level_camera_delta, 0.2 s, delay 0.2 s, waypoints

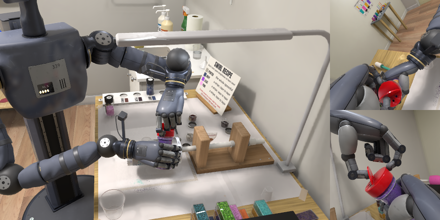R 59 597 659, 88 38 30, 47 -53 -71, 0, tips 17 45 119, 21 53 123, 4 48 120, -12 53 122, -27 63 109. L 25 531 670, 12 99 -10, 34 5 94, 16, tips 17 -28 108, 17 -72 106, 6 -45 63, -10 -43 56, -22 -42 51. Base. Camera 811, 2 56 83, 100 -3 0

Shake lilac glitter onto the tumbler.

R498498496502498500500t504526486i499482492m500500500r500500500l500497500 L500500501501501500497t501502497i501509500m500500502r501501501l501501501 B500500500
